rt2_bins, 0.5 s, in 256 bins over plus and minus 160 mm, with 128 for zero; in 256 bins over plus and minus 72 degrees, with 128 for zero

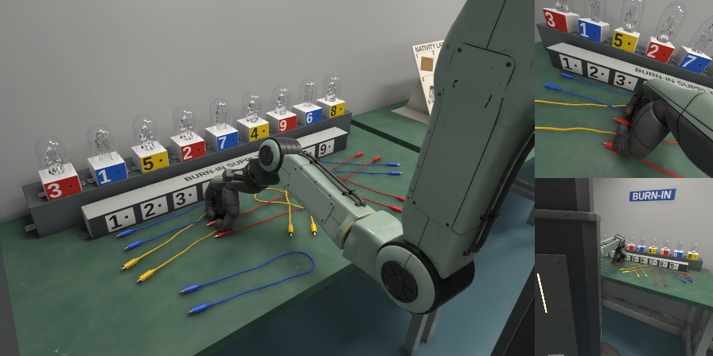R 531 -188 2, 21 30 -93, 81 -59 -1, 10, tips 23 36 128, 23 78 130, 8 52 89, -13 48 79. Base. Camera 136 427 554, 34 -79 -51, -92 -39 0

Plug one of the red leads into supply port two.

0 128 128 128 128 128 128 253 128 129 128 129 122 128 128 128 128 128 128 128 128 128 128
